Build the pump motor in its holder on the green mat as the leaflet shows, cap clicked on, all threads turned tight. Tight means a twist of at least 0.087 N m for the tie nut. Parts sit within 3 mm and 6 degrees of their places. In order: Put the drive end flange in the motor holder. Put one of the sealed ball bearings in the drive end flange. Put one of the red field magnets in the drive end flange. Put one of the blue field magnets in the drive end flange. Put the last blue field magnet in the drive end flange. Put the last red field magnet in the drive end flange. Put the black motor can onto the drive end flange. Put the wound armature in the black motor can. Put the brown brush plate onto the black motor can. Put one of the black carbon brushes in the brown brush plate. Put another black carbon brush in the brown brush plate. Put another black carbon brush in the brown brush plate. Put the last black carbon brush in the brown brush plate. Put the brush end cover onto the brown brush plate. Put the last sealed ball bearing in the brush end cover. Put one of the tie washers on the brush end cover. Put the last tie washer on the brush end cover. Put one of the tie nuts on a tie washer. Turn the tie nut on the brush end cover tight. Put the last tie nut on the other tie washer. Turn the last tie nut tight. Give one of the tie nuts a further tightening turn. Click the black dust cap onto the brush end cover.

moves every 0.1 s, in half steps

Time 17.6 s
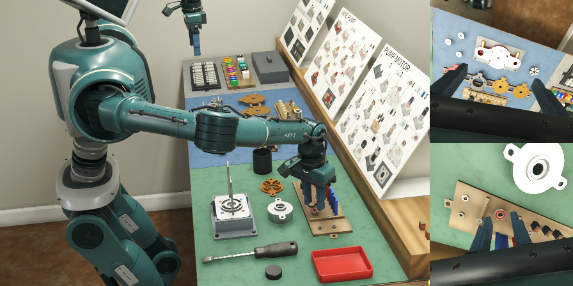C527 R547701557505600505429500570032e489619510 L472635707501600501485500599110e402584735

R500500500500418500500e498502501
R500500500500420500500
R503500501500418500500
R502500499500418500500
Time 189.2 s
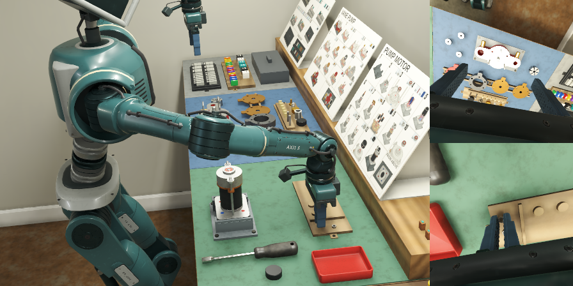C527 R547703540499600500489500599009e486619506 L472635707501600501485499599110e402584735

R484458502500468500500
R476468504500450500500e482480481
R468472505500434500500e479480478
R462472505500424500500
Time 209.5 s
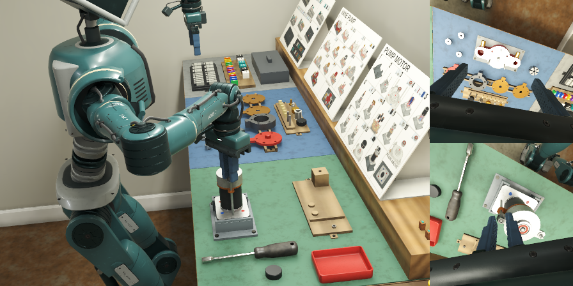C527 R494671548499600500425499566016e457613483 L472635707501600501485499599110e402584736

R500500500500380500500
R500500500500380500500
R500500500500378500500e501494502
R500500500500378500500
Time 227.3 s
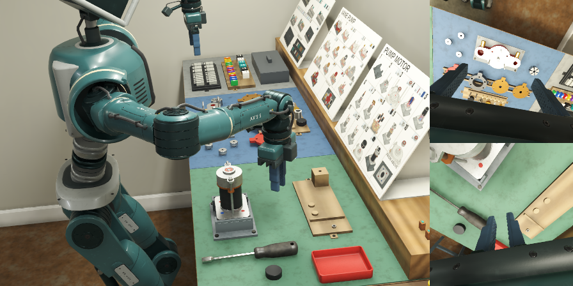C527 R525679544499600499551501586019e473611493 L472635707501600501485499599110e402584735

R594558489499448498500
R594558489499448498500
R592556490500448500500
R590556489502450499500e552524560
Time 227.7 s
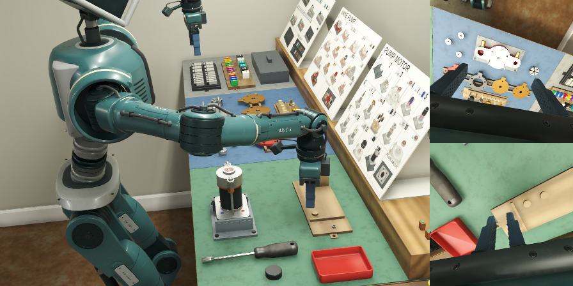C527 R544691542498600499516501599019e484616503 L472635707501600501485499599110e402584735

R573554491501460497500e542528553
R555550493499472496500
R530540495499484498500
R512528498499492498500
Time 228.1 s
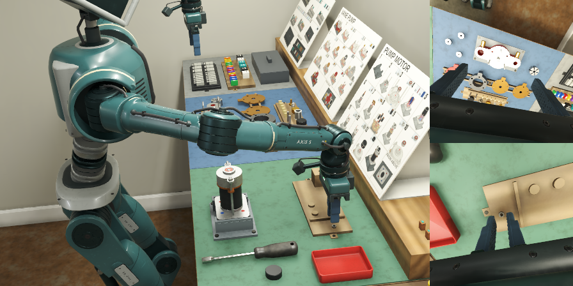C527 R556702541499600499493500600019e491621513 L472635707501600501485499599110e402584736

R504514499
hold
hold
hold
R500502500
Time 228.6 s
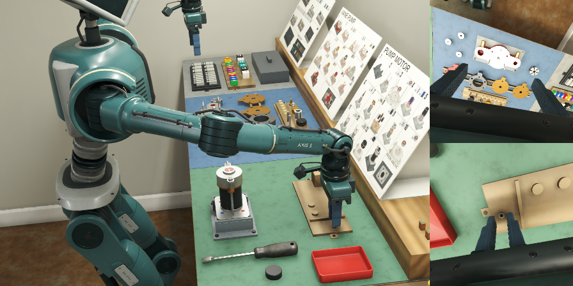C527 R557704540500600499492501600019e491622513 L472635707501600501485499599110e402584736

R498506501500498500500
R498512501
R500516500
R500516500
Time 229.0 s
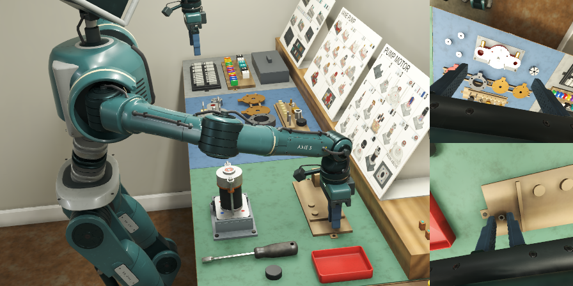C527 R556706540500600499491501600019e491624514 L472635707501600501485499599110e402584736

R500512500
hold
R501502502500500500493
hold
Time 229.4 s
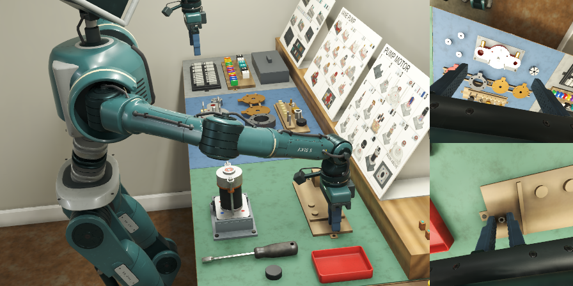C527 R556707540500600499491501600019e492624514 L472635707501600501485499599110e402584736

R500500500
R499500498500500500496
hold
R500500500500500500497
hold
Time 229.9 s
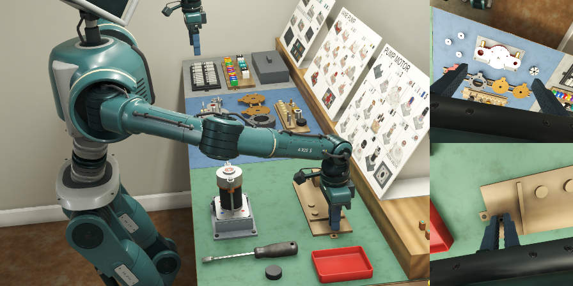C527 R556707540500600499491501600009e492624514 L472635707501600501485499599110e402584736

R500500500500500500497
R500498500
R500490500
R498478501
R494464502500492500500
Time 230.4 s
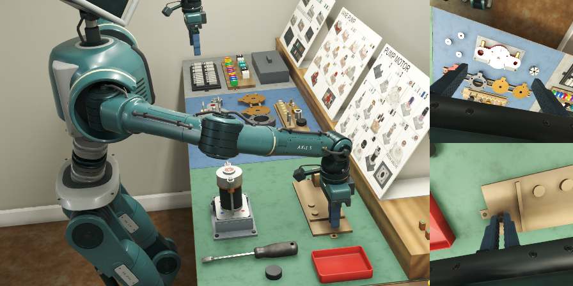C527 R556704541500600499491501600009e491623513 L472635707501600501485499599110e402584736

R491454503500482500500
R482456509500466500500e489474481
R471464513500450500500e486474479
R461470516500434500500e482478475
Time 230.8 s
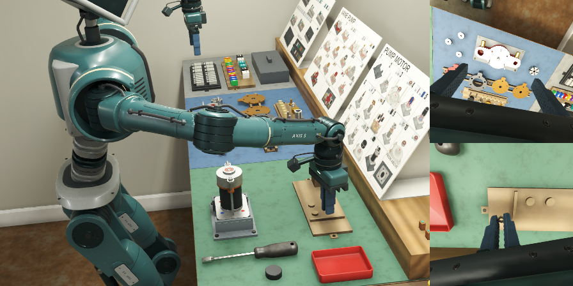C527 R551696543500600499463501593009e489618509 L472635707501600501485499599110e402584736

R454472519500422500500e479484471
R452470521498416501500e480484475
R451470522498416501500e478488474
R451470522500416500500e478488476
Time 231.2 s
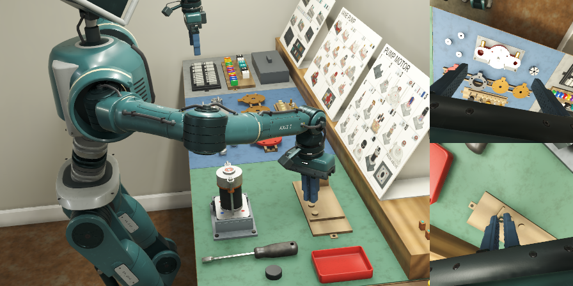C527 R541689547501600499417501555009e484615503 L472635707501600501485499599110e402584736

R452470521500416500500e480484480
R452470520500414500500
R451468522500414500500
R451470522500416500500
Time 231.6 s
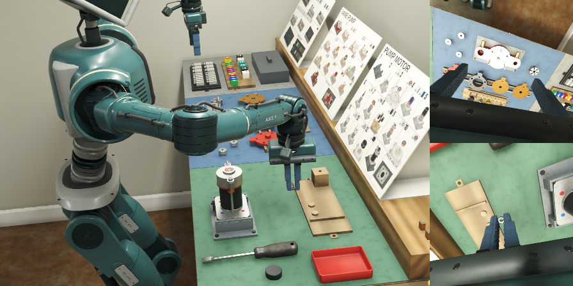C527 R531683552501600500400501496009e480613499 L472635707501600501485500599110e402584735

R451470522499416503500
R452470521499414503500e488488490
R452470521500414500500e488488491
R450470520500416500500e485488488
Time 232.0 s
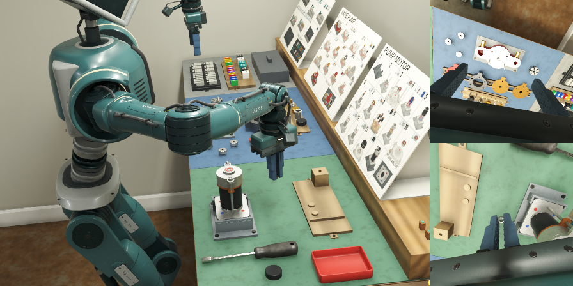C527 R521676556501600501421501439009e477611496 L472635707501600501485499599110e402584735

R451470522500416500500e488490491
R451470522498416501500
R452470521498414501500
R452470521501414502500
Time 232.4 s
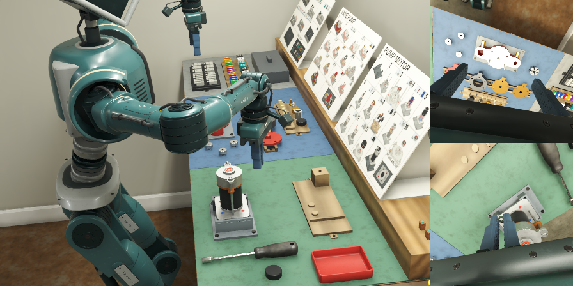C527 R511670561500600500471500404009e475609495 L472635707501600501485499599110e402584735

R452472521501414502500
R450476520500416500500e496488499
R451482522500416500500e499486503
R452488521498418501500
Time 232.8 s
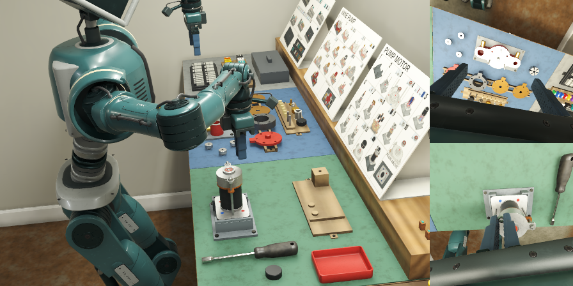C527 R501665565499600501531501405009e474607494 L472635707501600501485499599110e402584735

R456492520498420501500
R463502516499434503500
R471510513501448502500
R479518507500466500500
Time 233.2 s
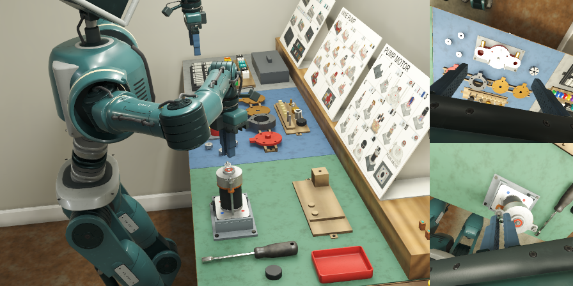C527 R493665569499600500570501428009e475607496 L472635707501600501485499599110e402584735

R489520504500482500500
R496514501
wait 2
R500500500500500500500
hold
R502502499
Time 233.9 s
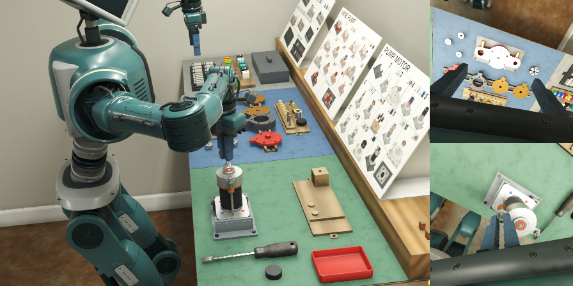C527 R492668569499600500573501432009e476608496 L472635707501600501485499599110e402584735

R502504499
R500508500
R500512500
R500512500
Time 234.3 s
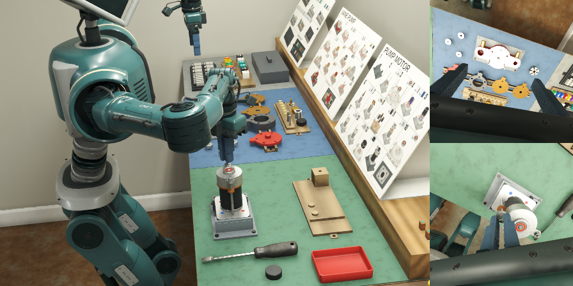C527 R492669569499600500573501432009e476609496 L472635707501600501485499599110e402584735

R500508500
R500504500
hold
hold
R500504500500546500500e500494500
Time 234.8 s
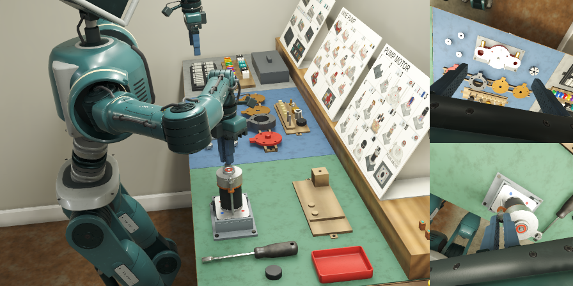C527 R492670569499600500573501432009e476609496 L472635707501600501485499599110e402584735

R500504500500592500500
R500504500500614500500
R500504500500616500500e498494501
R500504500500616500500
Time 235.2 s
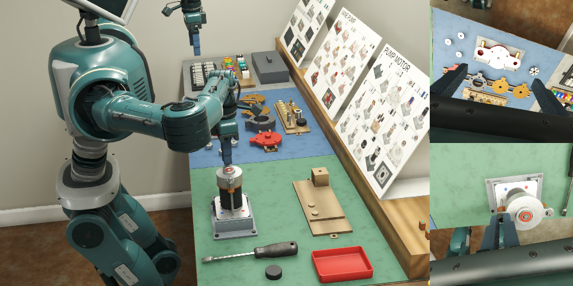C527 R492670569499600500509500400009e476608496 L472635707501600501485500599110e402584736

R500504500500616500500
R500504500500616500500
R500504500498616501500e503496501
R500504500498616501500
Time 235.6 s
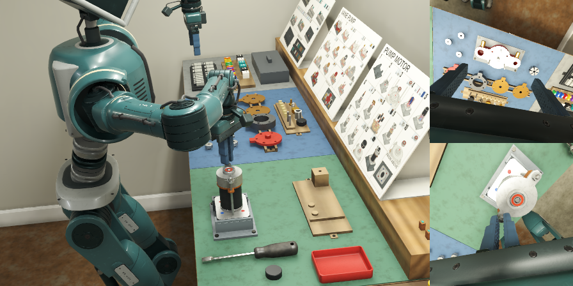C527 R492670569499600500433499426009e476608496 L472635707501600501485499599110e402584735

R500504500500616500500e498490501
R499504498500616500500
R499504498500616500500
R499504498500616500500
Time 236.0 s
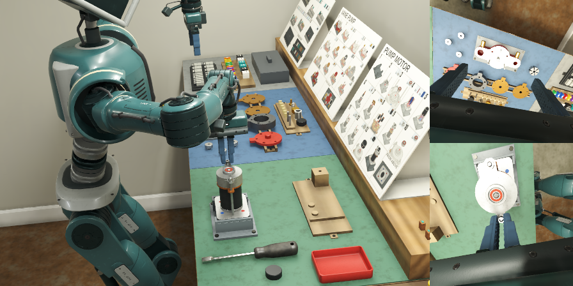C527 R493670569499600500400499500009e475607496 L472635707501600501485500599110e402584735

R499504498500616500500e501496502
R499504498499616503500
R499504498499616503500
R499504498500618500500e501498502
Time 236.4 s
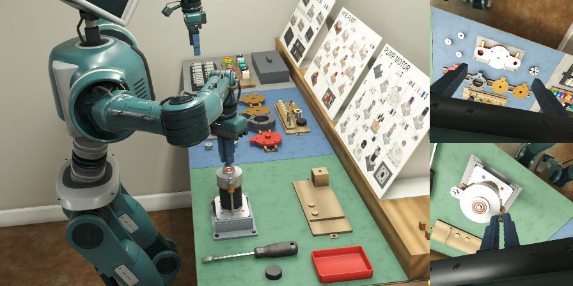C527 R493670569499600500432499573009e475606496 L472635707501600501485499599110e402584735

R499504498500618500500
R497504499500616500500e499492503
R497504499499616503500
R498504501499616503500
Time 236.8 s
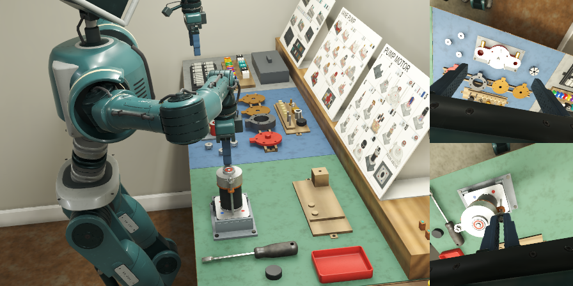C527 R493670569499600500509500600009e475605496 L472635707501600501485500599110e402584736

R498502501500616500500
R498502501500616500500e500496500
R498502501500616500500
R498504501500614500500e499490503
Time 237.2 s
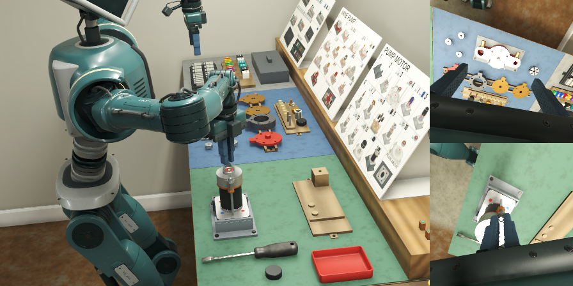C527 R493670569499600500580501560009e475604496 L472635707501600501485499599110e402584736

R498502501500606500507
R498502501501568502500
R500502500500528500500
hold
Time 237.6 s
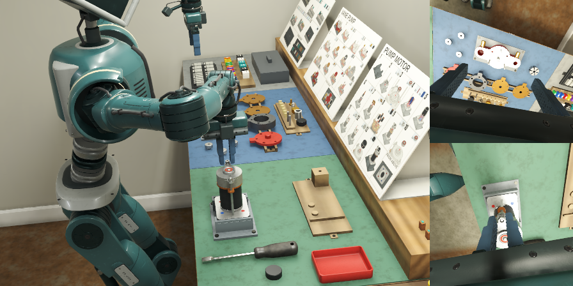C527 R492671569499600500599501513016e475603497 L472635707501600501485500599110e402584735

R500500500500492500500
R500500500500450500500
R500500500500406500500
R500500500500384500500e500500500
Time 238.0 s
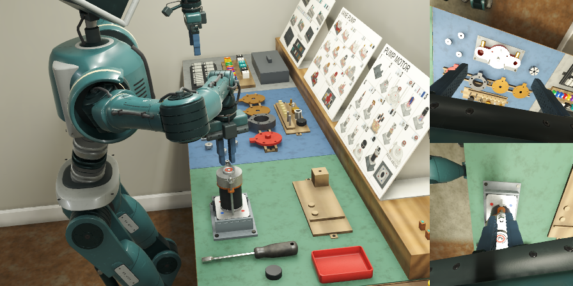C527 R492671569499600500589501545016e475604496 L472635707501600501485499599110e402584735

R500500500500380500500
R500500500500380500500
R500500500501380502500
R500500500501378502500e503504501
